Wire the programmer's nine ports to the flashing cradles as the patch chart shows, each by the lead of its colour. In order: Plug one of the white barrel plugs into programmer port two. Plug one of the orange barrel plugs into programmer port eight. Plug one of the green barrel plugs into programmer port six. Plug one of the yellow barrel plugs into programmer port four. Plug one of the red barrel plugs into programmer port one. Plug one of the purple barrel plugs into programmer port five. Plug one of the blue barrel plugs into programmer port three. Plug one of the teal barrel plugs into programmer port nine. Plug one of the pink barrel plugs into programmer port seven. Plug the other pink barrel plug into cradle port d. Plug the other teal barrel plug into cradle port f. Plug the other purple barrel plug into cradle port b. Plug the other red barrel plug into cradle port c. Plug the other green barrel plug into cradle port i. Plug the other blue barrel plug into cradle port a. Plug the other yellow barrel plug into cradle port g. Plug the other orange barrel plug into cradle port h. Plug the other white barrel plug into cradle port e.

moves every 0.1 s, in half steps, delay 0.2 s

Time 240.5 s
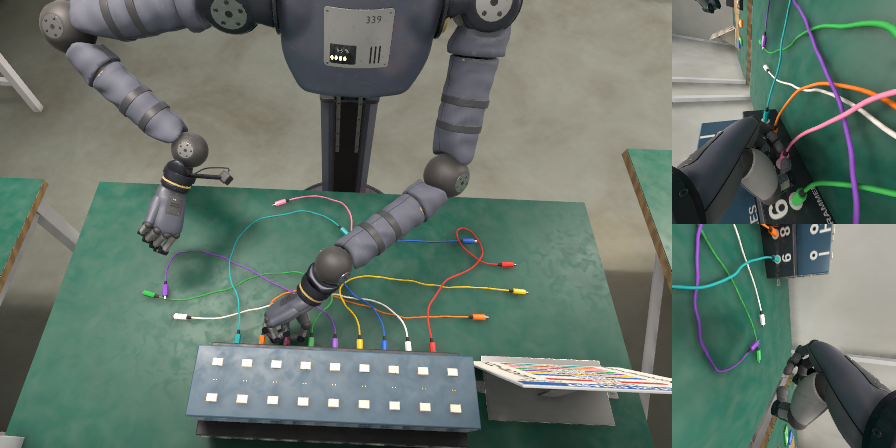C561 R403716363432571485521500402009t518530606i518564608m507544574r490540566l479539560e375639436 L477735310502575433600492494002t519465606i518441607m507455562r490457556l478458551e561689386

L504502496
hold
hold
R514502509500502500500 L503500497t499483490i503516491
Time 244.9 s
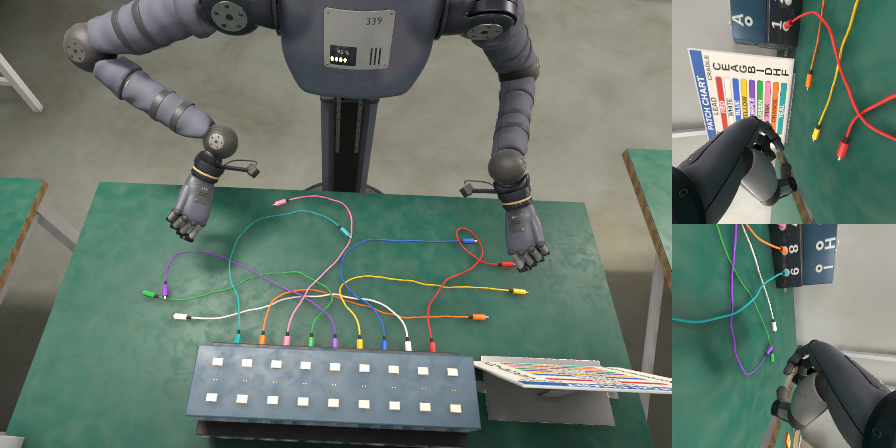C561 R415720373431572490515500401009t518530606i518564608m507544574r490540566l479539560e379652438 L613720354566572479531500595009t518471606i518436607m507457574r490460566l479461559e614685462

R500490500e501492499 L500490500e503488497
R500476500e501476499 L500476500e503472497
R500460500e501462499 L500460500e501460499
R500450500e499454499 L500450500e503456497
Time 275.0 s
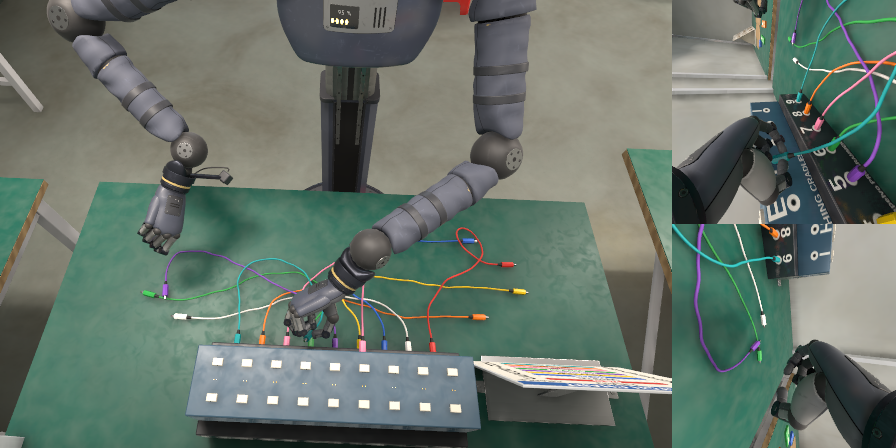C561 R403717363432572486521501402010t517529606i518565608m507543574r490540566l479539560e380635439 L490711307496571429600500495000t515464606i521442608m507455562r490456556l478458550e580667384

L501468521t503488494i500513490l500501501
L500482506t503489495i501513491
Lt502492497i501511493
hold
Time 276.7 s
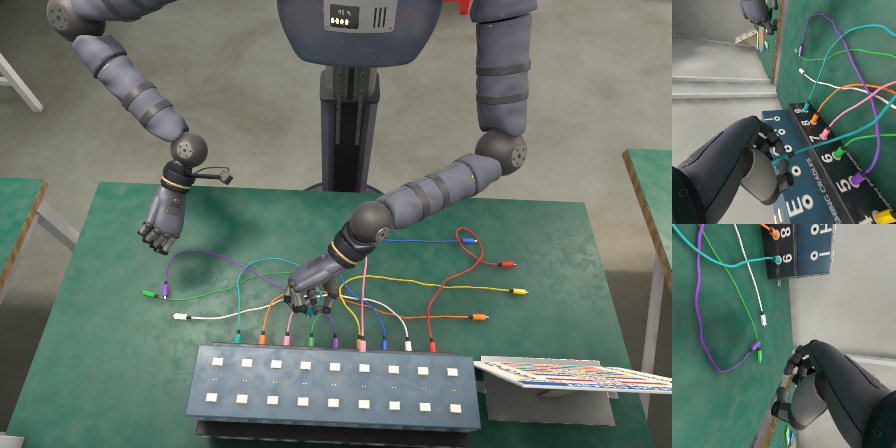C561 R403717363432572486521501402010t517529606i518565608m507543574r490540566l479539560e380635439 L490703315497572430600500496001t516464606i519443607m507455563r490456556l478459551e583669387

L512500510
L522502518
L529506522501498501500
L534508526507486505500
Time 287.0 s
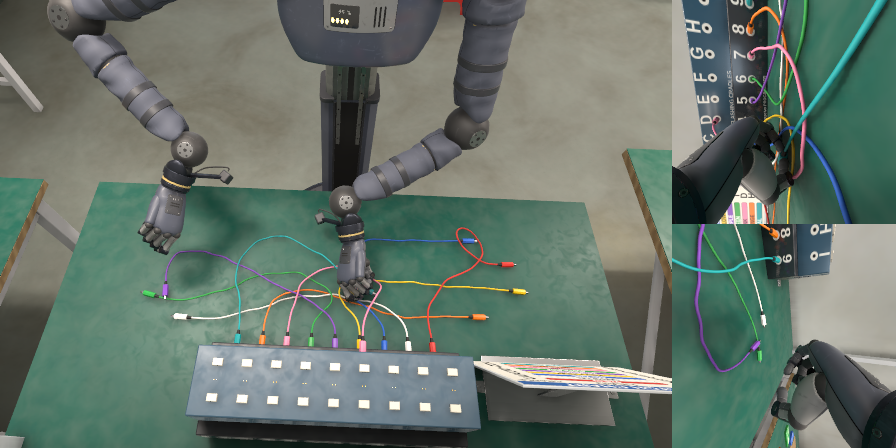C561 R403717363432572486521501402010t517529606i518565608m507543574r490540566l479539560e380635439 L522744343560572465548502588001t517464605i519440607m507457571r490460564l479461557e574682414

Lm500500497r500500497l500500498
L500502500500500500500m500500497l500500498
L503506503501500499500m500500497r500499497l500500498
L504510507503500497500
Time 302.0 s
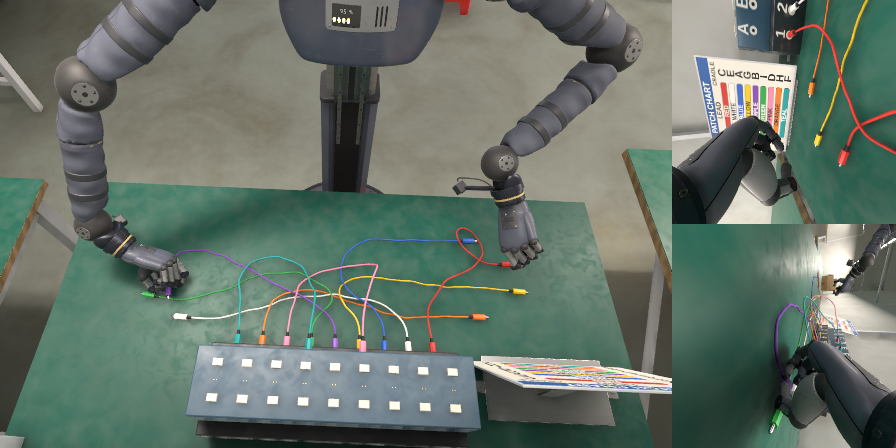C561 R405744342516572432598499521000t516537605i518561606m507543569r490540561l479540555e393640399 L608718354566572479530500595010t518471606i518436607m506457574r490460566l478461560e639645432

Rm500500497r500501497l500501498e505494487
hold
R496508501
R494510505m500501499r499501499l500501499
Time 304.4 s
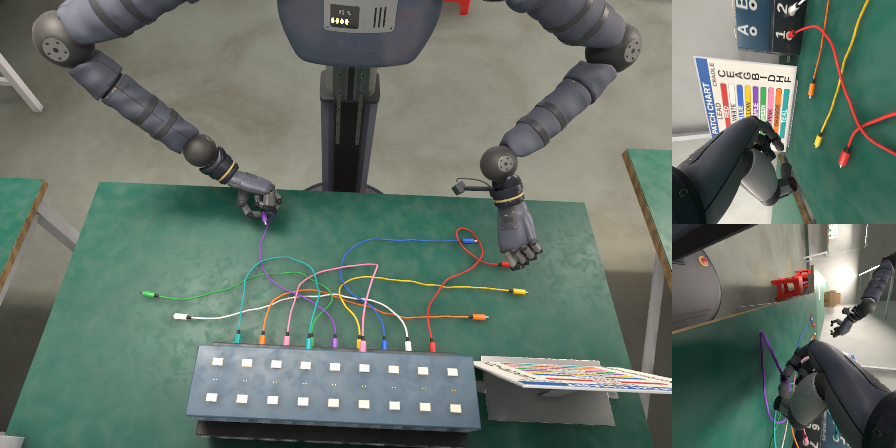C561 R461734387516577438596501527002t517535606i519559607m507545562r490544556l478542550e381634421 L607717354566572479530500595010t518471606i518436607m506457574r490460566l478461560e639645432

R559494508501498499500l501500501
R578492505501498499500
R592492503501498501500
R603488500503498503500
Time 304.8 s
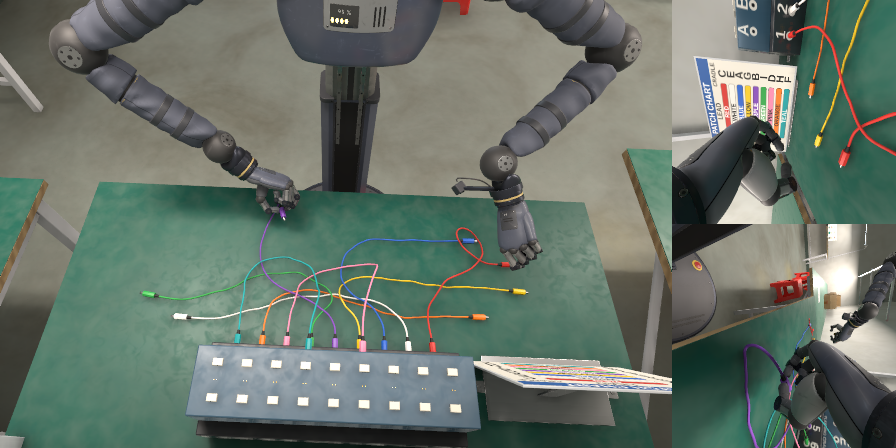C561 R473733390517578440596500528002t517535606i519559607m507545562r490544556l478542550e384640422 L607717354566572479530500595010t518471606i518436607m506457574r490460566l478461560e639645432

R605484496
R605478490501502501500t502511494i502489494e576536414
R604472483500506500500t502510495i502490495
R601462477497510500500t502511494i502489494
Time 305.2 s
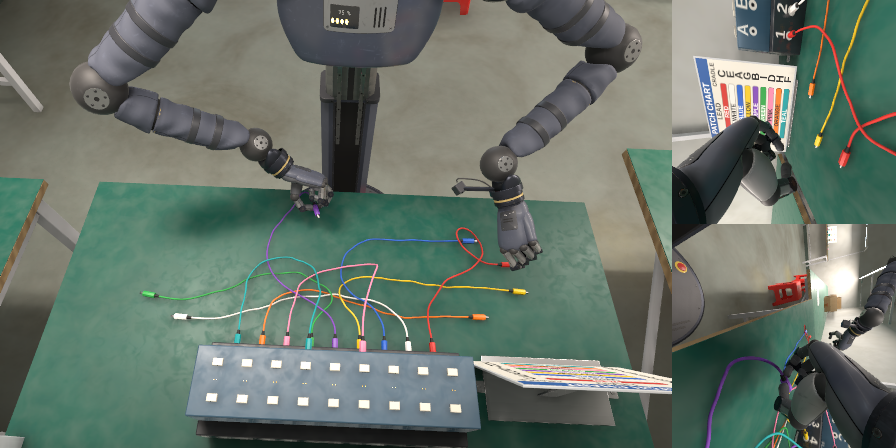C561 R494730389517579441596501529002t517535606i519559607m507545562r490544556l478542551e396648403 L607717353566572479530500595010t518471606i518436607m506457574r490460566l478461560e639645432

R599456472497510500500t501510495i501491495
R594450463497510500500e583516443
R587448456497512500500t502510495e580506445
R576448441496512498500i502490494e573498449
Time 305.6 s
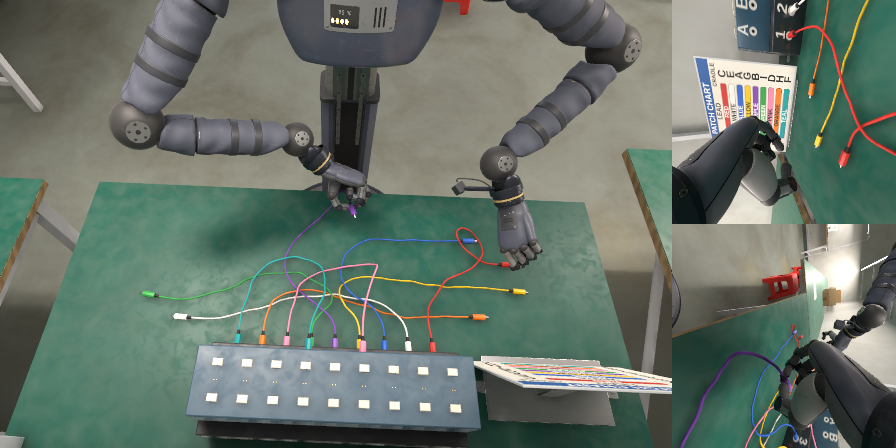C561 R516723385514578439597501523002t516535606i519559607m507545562r490544556l478542551e414655390 L607717353566572479530500595010t518471606i518436607m506457574r490460566l478461560e639645432

R565450429496512498500e563488453
R555454417496512498500e554478456
R544462408496512498500
R531470401497512500500
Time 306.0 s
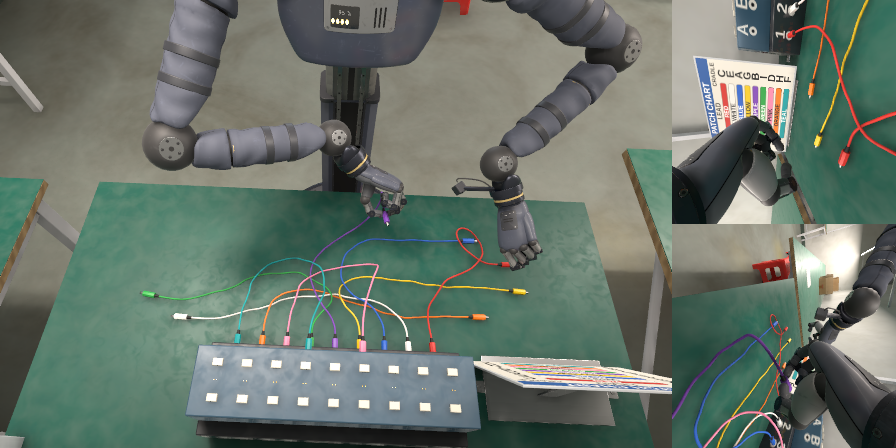C561 R533712373508576436599502515002t516535606i518559608m507545562r490544556l478542551e430655378 L608718354566572479530500595010t518471606i518436607m506457574r490460566l478461560e639645432

R524476396497512500500t502511495i502489494
R517484392496510498500e524468470
R509490391496510498500
R503494391496510498500t502514493i503487492
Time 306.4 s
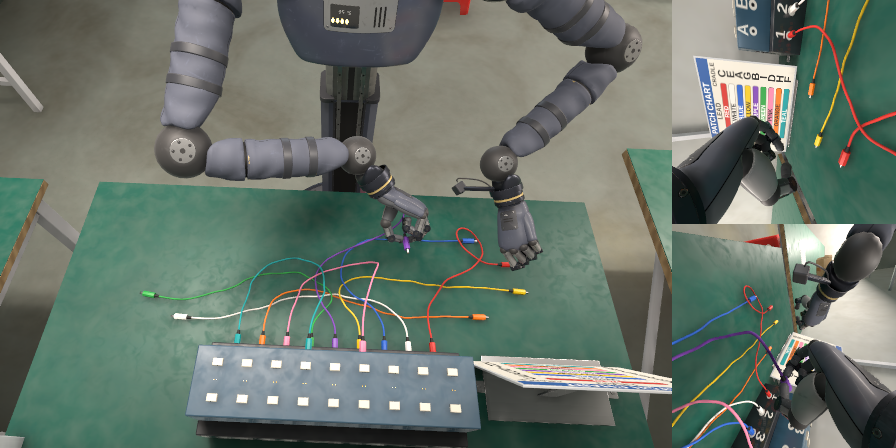C561 R540705352502575433600502506002t516535606i518559608m507545562r490544556l478542551e438649371 L608717354566572479530500595010t518471606i518436607m506457574r490460566l478461560e639645432

R500498394497510500500t502516491i503485490
R500502402497508500500t503518490i504484489
R498502418t503520488i504482487e522482485
R497502438499502499500t504522486i504480485e516482488
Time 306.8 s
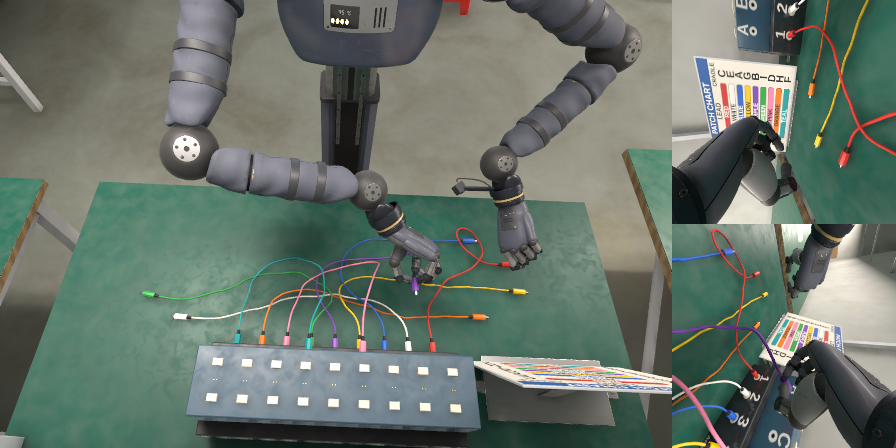C561 R542704328498573432600502498002t516535606i518559608m507545562r490544556l478542551e443644366 L607717353566572479530500595010t518471606i518436607m506457574r490460566l478461560e639645432

R498502459499502499500e512488492
R498502480t504518490i504483489r500500499l500500499 L499500501
R499500496t503513493i503487492m500501499r500500498l500501499
Rt502510495i502490494
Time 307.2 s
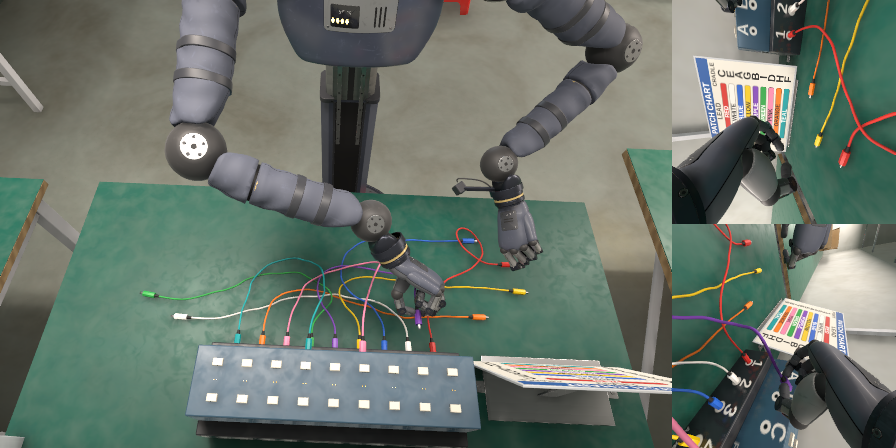C561 R541705314496572431600501495001t516535606i519559608m507545562r490544556l478542551e446640364 L608717353566572479530500595010t518471606i518436607m506457574r490460566l478461560e639645432

hold
R500502500m500500501r500500501
R500512494504500499500
R502522490510500499500
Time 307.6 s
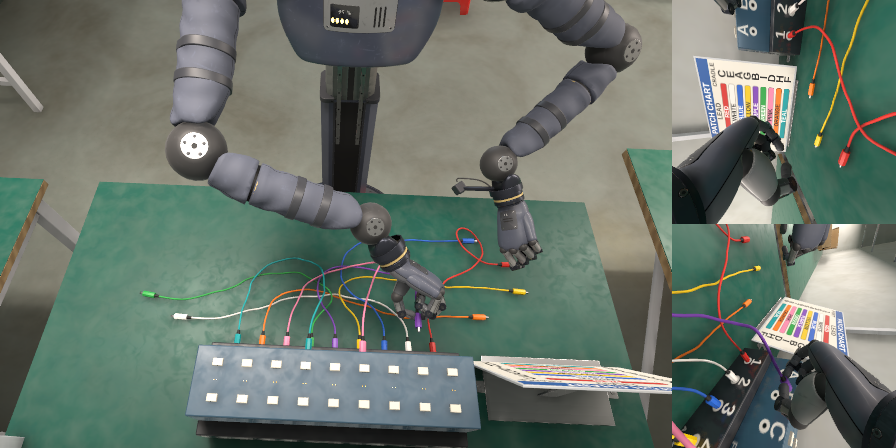C561 R541705313496572431600501495002t516535606i518559608m507546561r490544555l478543550e446640363 L607717354566572479530500595010t518471606i518436607m506457574r490460566l478461560e639645432

R501530486513500499500
R501530483514500498500
R499524482511500498500
R499516482507500499500t502511495i502489493m500499500l501499501
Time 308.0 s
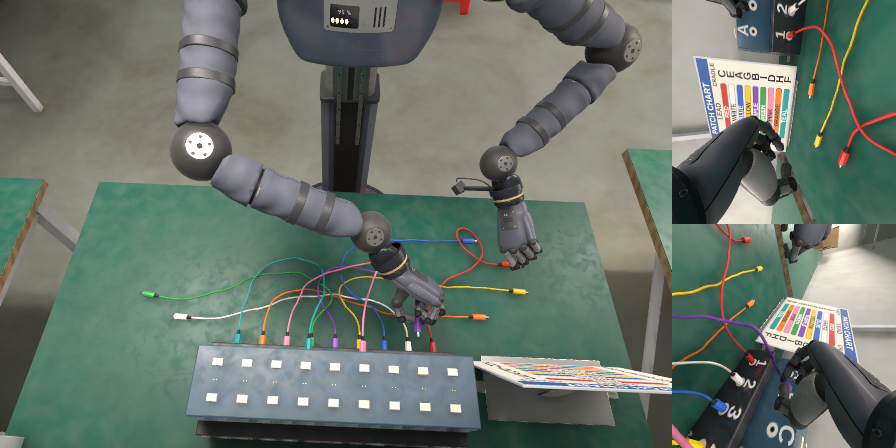C561 R542709311496576435600501495002t516535606i518559608m507546562r490544556l478543550e449639363 L607717354566572479530500595010t518471606i518436607m506457574r490460566l478461560e639645432

R499508482t502510495i502490493
R499502484
R498502486i502490494
R498500486
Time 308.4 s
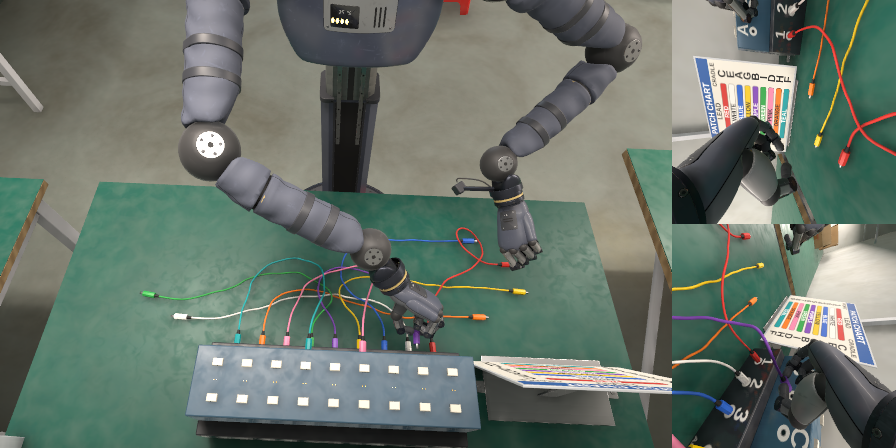C561 R542713308497580440600500495002t516535606i518559608m507545562r490544556l478542551e453638362 L607717354566572479530500595010t518471606i518436607m506457574r490460566l478461560e639645432

R499498487
R499498490
R500500492
R498500491
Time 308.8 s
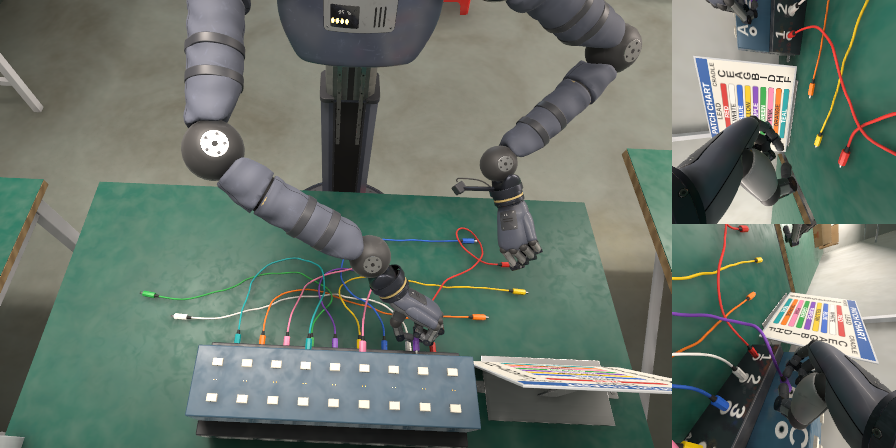C561 R541713304497580440600500495002t517535606i518559607m507545562r490544556l478542551e454636361 L607717354566572479530500595010t518471606i518436607m506457574r490460566l478461560e639645432

R498498491
R498498491
R498500491490500501500t501512494i502488493
R495500491482500501500t501515492i503486491
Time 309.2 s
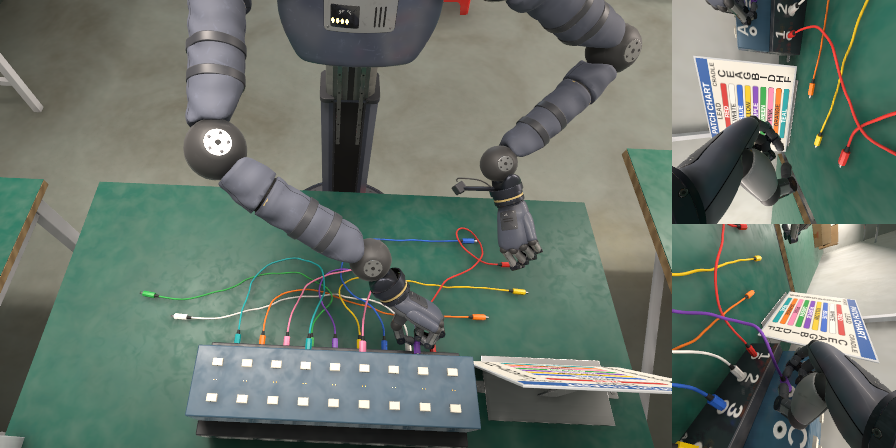C561 R542713303497580440600500495002t517535606i518559607m507545562r490544556l478542551e455636361 L608717354566572479530500595010t518471606i518436607m506457574r490460566l478461560e639645432

R493500493487500501500t501517491i503484490
Rt502519489i504483488
R496498493497500500500t502521487i504481486
Ri503480485
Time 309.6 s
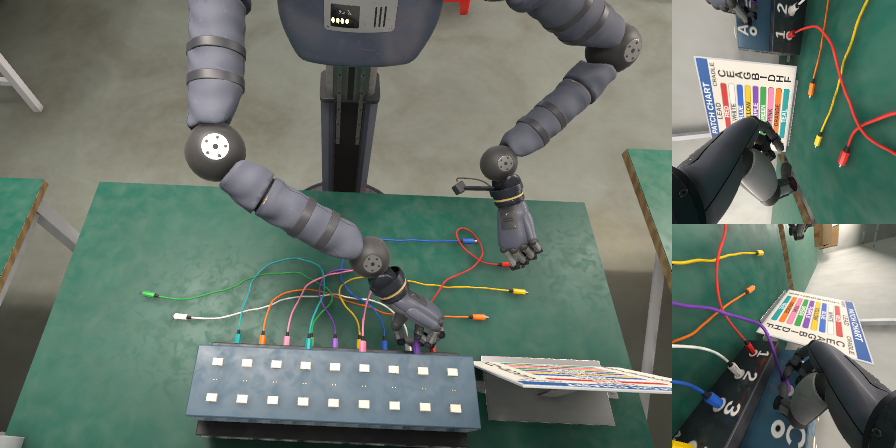C561 R541713302497575434600500496001t518535606i519558607m507545562r490544556l478542551e454640363 L607717354566572479530500595010t518471606i518436607m506457574r490460566l478461560e639645432

hold
hold
hold
R496498490
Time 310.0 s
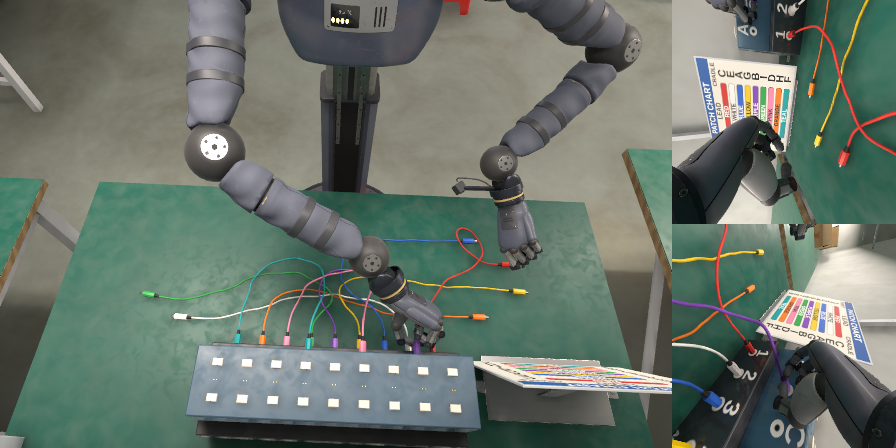C561 R541713302498575433600500496001t518535606i519559607m507545562r490544556l478542551e453641363 L608717354566572479530500595010t518471606i518436607m506457574r490460566l478461560e639645432

R495498488
R495498486
R494500484
R495498483
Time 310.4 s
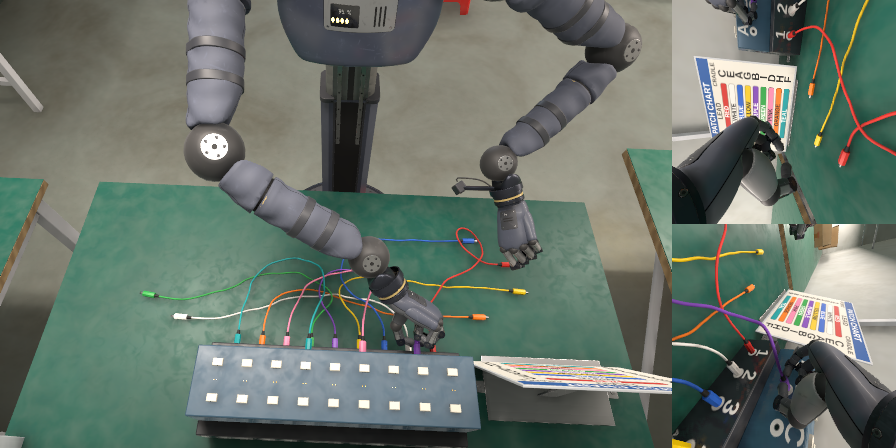C561 R541713302498575433600500496001t518535606i519559607m507545562r490544556l478542551e453640363 L607717354566572479530500595010t518471606i518436607m506457574r490460566l478461560e639645432

R494498481
R492498480
R491500478
R491500478
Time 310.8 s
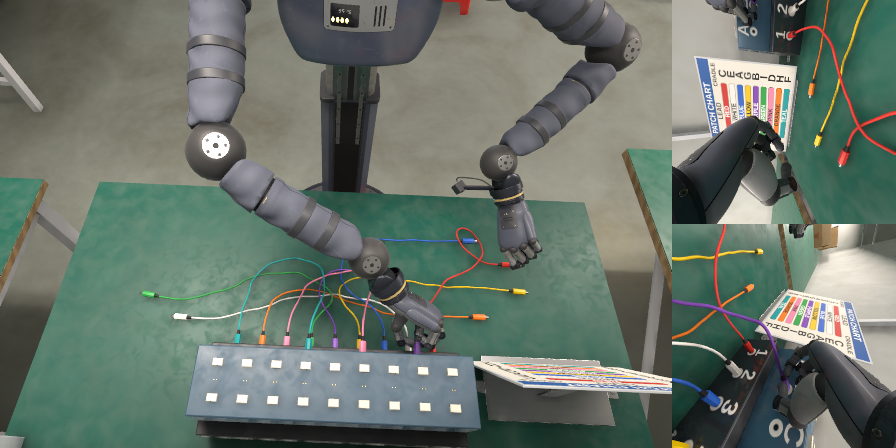C561 R542713302498575433600500496001t519535606i519558607m507545562r490544556l478542551e454640363 L607717354566572479530500595010t518471606i518436607m506457574r490460566l478461560e639645432

R491500478
R491500481
R492498483
hold
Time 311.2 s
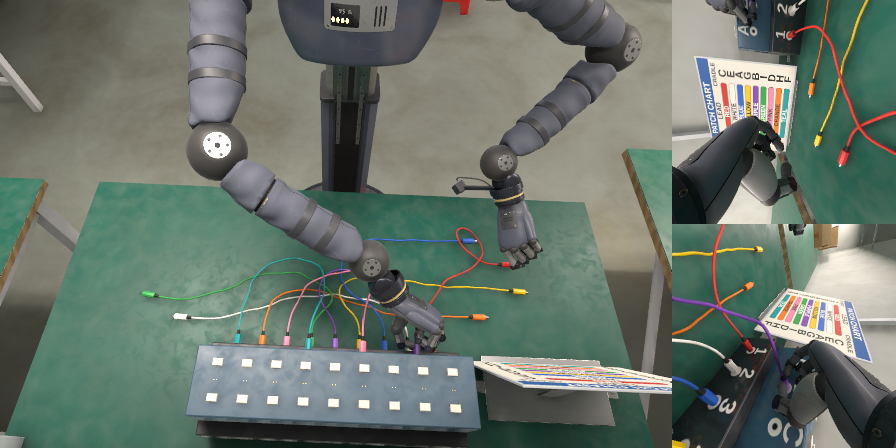C561 R542713300498575433600500497001t519535606i519558607m507545562r490544556l478542551e454640363 L608717354566572479530500595010t518471606i518436607m506457574r490460566l478461560e639645432

R492498488
R495498494
hold
R493498495
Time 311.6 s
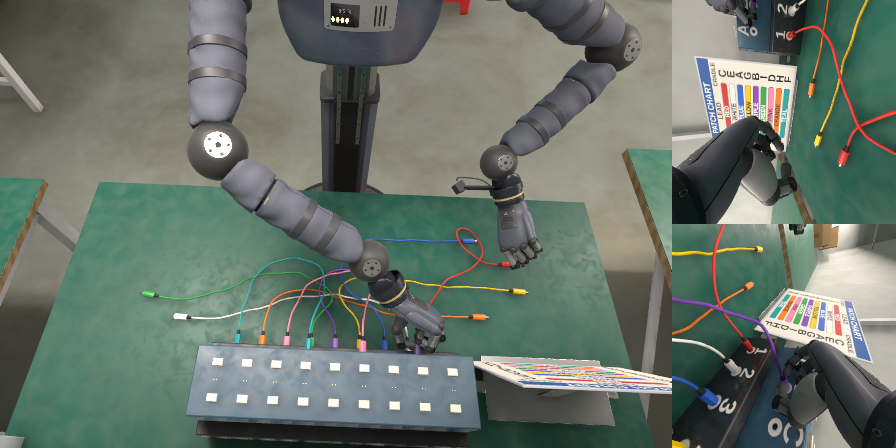C561 R542713300498574433600500497001t519535606i519558607m507545562r490544556l478542551e455640363 L608717354566572479530500595010t518471606i518436607m506457574r490460566l478461560e639645432

hold
hold
R496500498t499517490i502484490
R497500500t500506497i501494497
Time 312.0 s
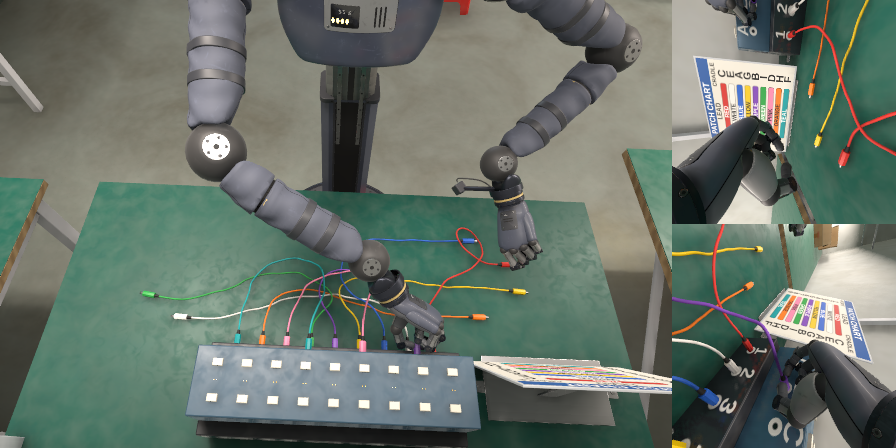C561 R541713301498574433600500496001t519535607i519558607m507545562r490544556l478542551e454640363 L608717354566572479531500595010t518471606i518436607m506457574r490460566l478461560e639645432

R499500501t500499500i500501500
R500500503t501497500i500502500
Rt500496501i499503500
R500500503t500496502i499503500
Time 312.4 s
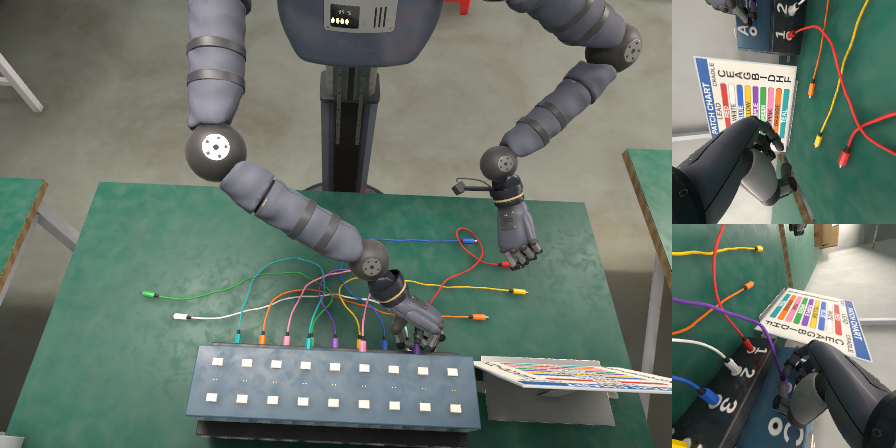C561 R541713301497574433600500496002t519535606i520559607m507545562r490544556l478542551e454640363 L607717354566572479531500595010t518471606i518436607m506457574r490460566l478461560e639645432

R500492506t500497500
R500484511t499498499i499502500m500499505r500498503l500499504
R496474520m500499506r500499503l500499503
R486468529i499501500m500500506r500499505l501498506
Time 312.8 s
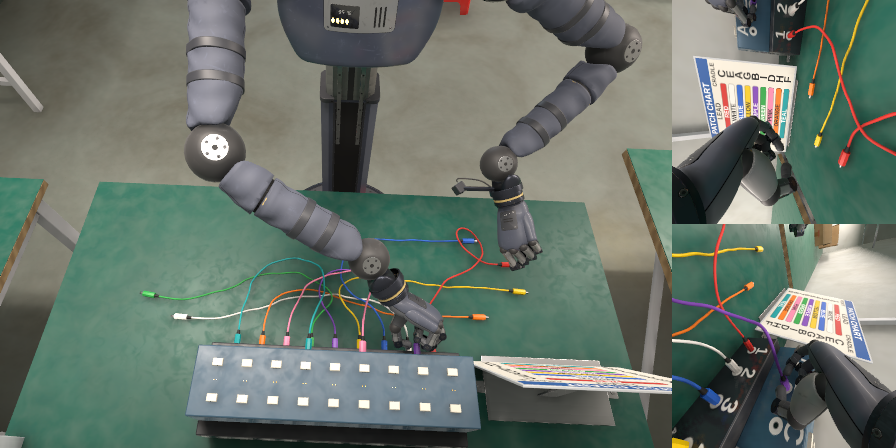C561 R541712301497574433600500496008t519531608i519562607m507545562r490544556l478542551e453640363 L607718353566572479531500595010t518471606i518436607m506457574r490460566l478461560e639645432

R470466541m499500506r500499502l500500503
R451468547500502500500m499500506r500497504l500500503
R431474549500508500500r500498504l500500502e420496516
R416482550500516500500m500500502r500499505e417502525
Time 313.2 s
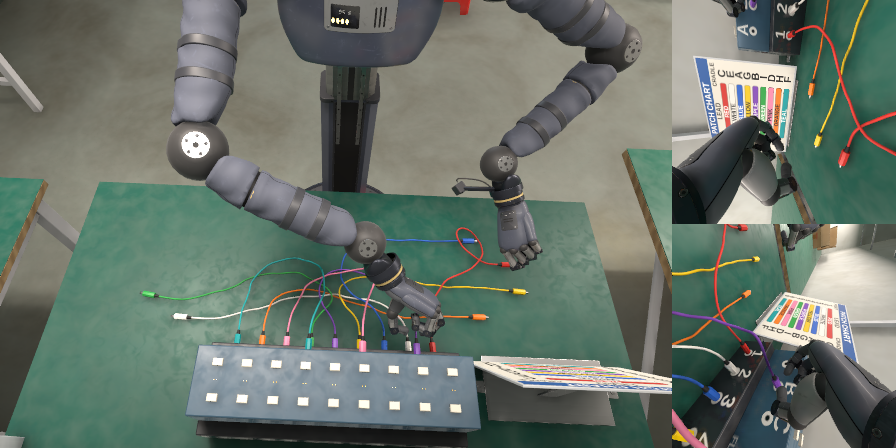C561 R538706308497574433600500496009t518530606i518564607m507544570r490542561l479540556e445639363 L608718354566572479530500595010t518471606i518436607m506457574r490460566l478461560e639645432

R408490544500524503500m500500501r500500502
R404494537500530503500r500500501l500500501
R402496530500534500500
R403500527500536500500
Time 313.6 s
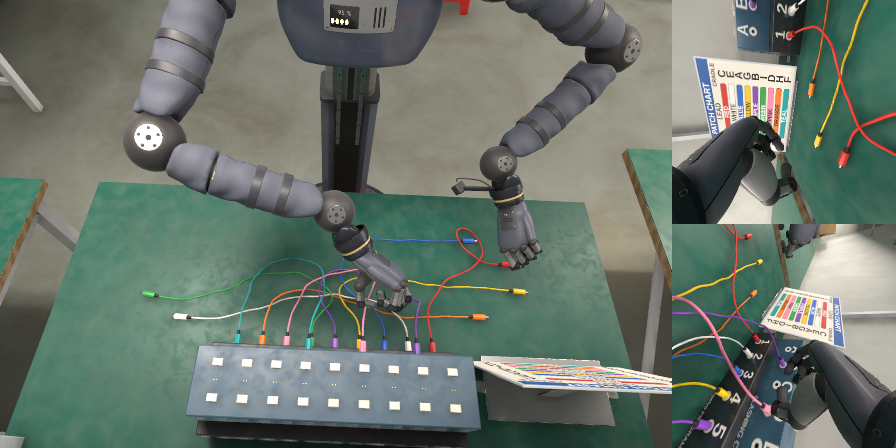C561 R521702318490574434599500485009t518530606i518564607m506543574r490540566l478540558e428639368 L607717354566572479531500595010t518471606i518436607m506457574r490460566l478461560e639645432

R403500521500536503500l501499501e446508542
R403500518500536503500e452502539
R406500516499538501500e456502538
R406502516499538501500e460502537
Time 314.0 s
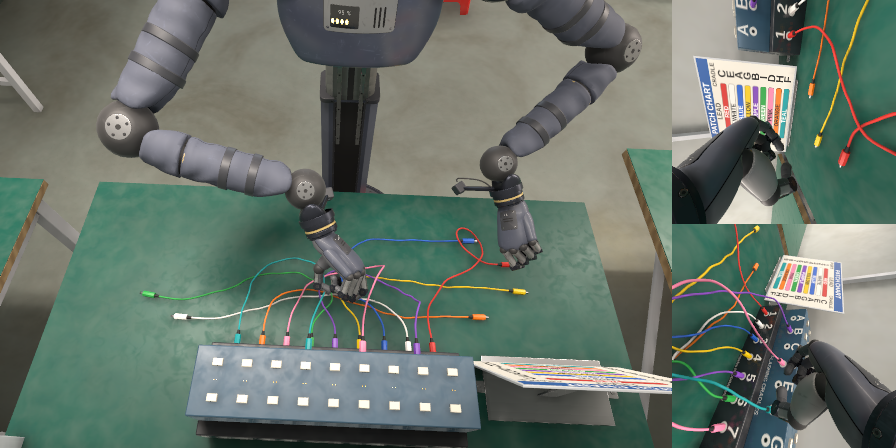C561 R499701323473574438592500461009t518530606i518564607m506543574r490540566l478540559e414643378 L607717354566572479530500595010t518471606i518436607m506457574r490460566l478461560e639645432

R409504513500538503500
R410504512500536503500
R410506512500536503500
R412508510499538501500
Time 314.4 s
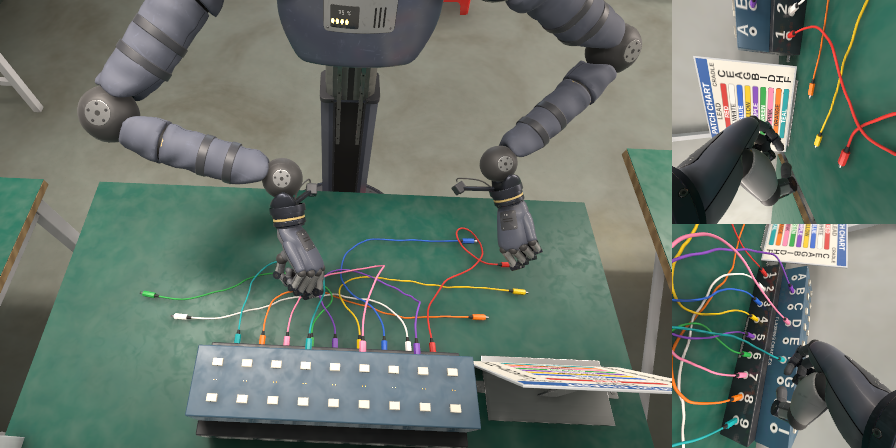C561 R478701327457574448577501437009t518530606i518564607m506543574r490540566l479539560e405643386 L607717354566572479531500595010t518471606i518436607m506457574r490460566l478461560e639645432

R413510512500538500500e476494527
R413510512500536500500e476490524
R412512510500536503500e478492523
R412516510500538503500e482498525
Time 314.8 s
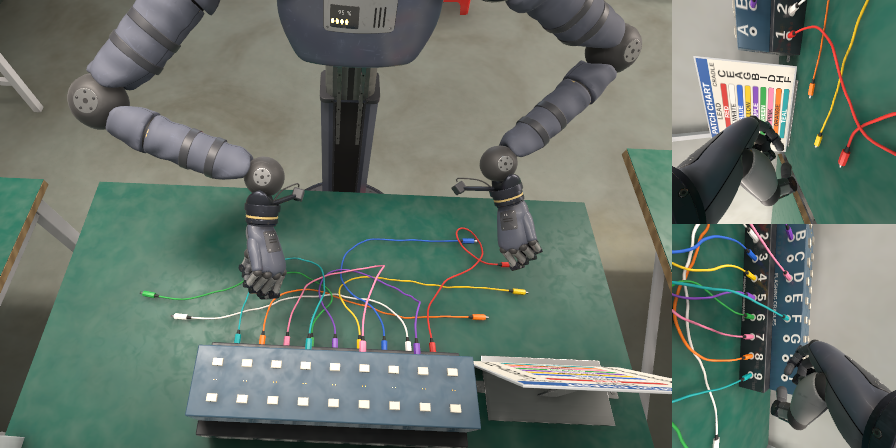C561 R459703330444573462557501418009t518530606i518564607m506543574r490540566l479539560e398642393 L607717354566572479530500595010t518471606i518436607m506457574r490460566l478461560e639645432

R412518510499538501500e483496523 L503506503500494500500
R412520510499536501500 L507512507500488500500
R409524513500536503500 L509518510500482500500
R409526513500536500500 L511518509500480500500
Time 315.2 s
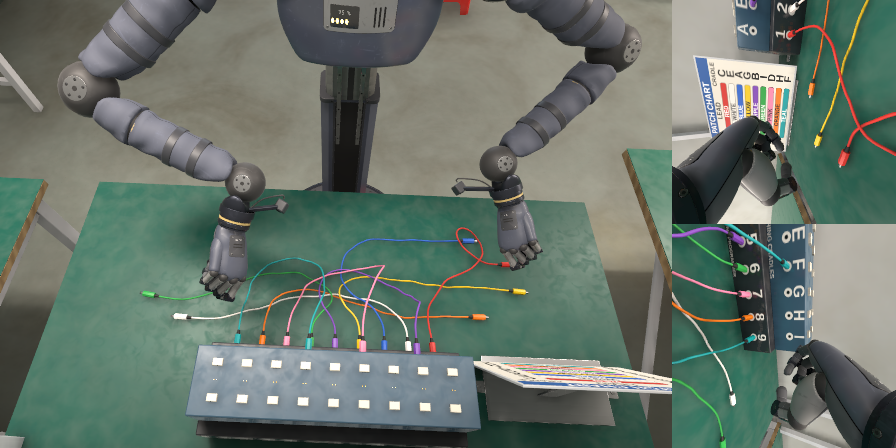C561 R439706332435573478533501406009t518530606i518564607m506543574r490540566l479539560e394641398 L608718354566572480529500596010t518471606i518436607m506457574r490460566l478461560e639645432

R407532514500536500500 L509520510500478500500
R407534514499536501500e491496514 L509518510500478500500
R407540517500536503500 L509518510500478500500
R409542516499534501500 L509520510501478499500
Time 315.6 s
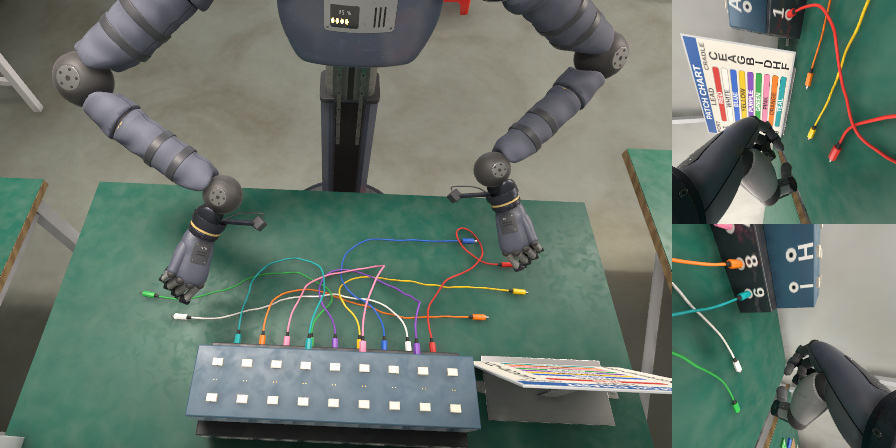C561 R419712336431573496507500400009t518530606i518564607m506543574r490540566l479539560e391640404 L610722356568573489515500599010t518471606i518436607m506457574r490460566l478461560e636650433

R419542515500530500500 L508518509501482499500
R431538514500524500500 L505512506500488500500
R450530511500516500500 L504506504
R464522508500510500500
